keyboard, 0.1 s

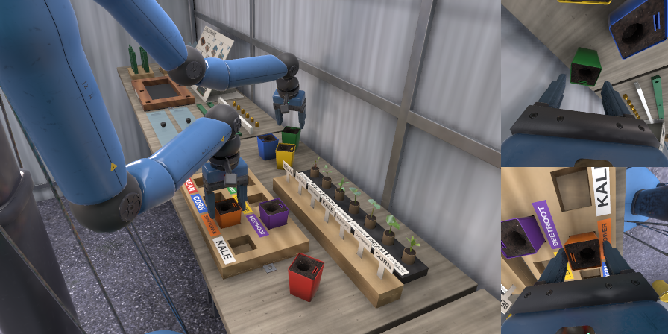R -63 536 727, 0 100 0, -92 0 -39, 67. L 132 506 1169, 13 94 31, -92 0 39, 67. Base. Camera 1457, -1 50 86, 100 1 0

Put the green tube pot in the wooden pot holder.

R> r10 s3
